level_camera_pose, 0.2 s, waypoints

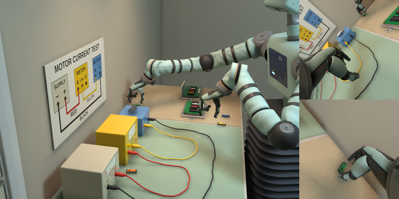R -71 607 1566, 0 100 0, -99 0 11, 30, tips 13 10 105, 13 68 105, 5 37 62. L 229 516 1187, 0 100 0, 97 0 -26, 30, tips 13 -10 105, 13 -69 105, 5 -37 63. Base. Camera 638, 0 36 93, 100 0 0
R482652642500600500401500511030t500500500i500500500m500500500 L557629547500600500597500474030t500500500i500500500m500500500 B500500500

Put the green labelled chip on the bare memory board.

R482655642500600500401500512029t500501500i500499500
